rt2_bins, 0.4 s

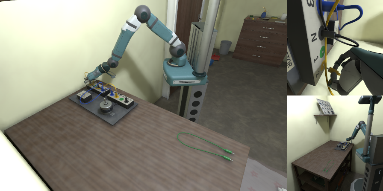R 710 90 78, 68 -42 -60, 57 82 7, 2, tips 17 34 106, 20 55 110, 6 45 62. Base. Camera 327 1087 667, -2 -80 -60, -100 3 -2

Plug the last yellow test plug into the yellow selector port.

0 126 128 126 143 111 123 255 128 128 128 128 128 128 128 128 128 128 128 128
